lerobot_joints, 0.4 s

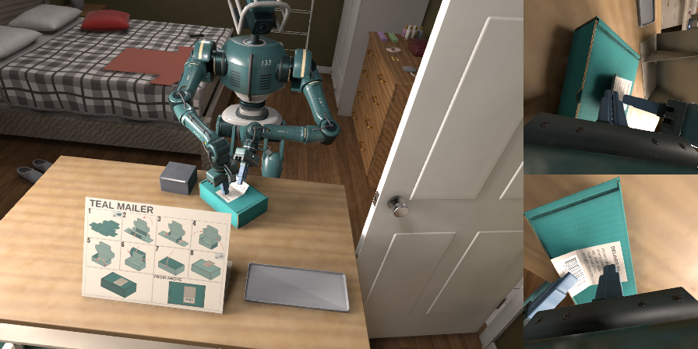R joints 79 6 -85 49 87 -87 -6, 564 -31 90, -11 9 -99, 75 -65 -14, 0. L joints 60 25 -83 109 17 -78 143, 510 20 99, 72 -13 -68, 56 -48 68, 0. Torso joints 427. Base. Camera 1575 141 973, -79 -3 -61, -9 99 7
{"right_j1.pos": 78.9, "right_j2.pos": 5.7, "right_j3.pos": -85.1, "right_j4.pos": 49.0, "right_j5.pos": 87.0, "right_j6.pos": -86.7, "right_j7.pos": -6.1, "right_grip.pos": 0, "left_j1.pos": 59.5, "left_j2.pos": 25.0, "left_j3.pos": -83.2, "left_j4.pos": 109.2, "left_j5.pos": 17.0, "left_j6.pos": -78.4, "left_j7.pos": 143.3, "left_grip.pos": 0, "t1.pos": 426.6, "forward.pos": 0.0, "left.pos": 0.0, "turn_left.pos": 0.0}

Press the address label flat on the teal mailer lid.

{"right_j1.pos": 77.9, "right_j2.pos": 5.1, "right_j3.pos": -86.1, "right_j4.pos": 47.5, "right_j5.pos": 87.1, "right_j6.pos": -84.9, "right_j7.pos": -7.0, "right_grip.pos": 0, "left_j1.pos": 59.6, "left_j2.pos": 24.9, "left_j3.pos": -83.1, "left_j4.pos": 108.7, "left_j5.pos": 17.3, "left_j6.pos": -78.1, "left_j7.pos": 143.2, "left_grip.pos": 0, "t1.pos": 426.3, "forward.pos": 0.0, "left.pos": 0.0, "turn_left.pos": 0.0}
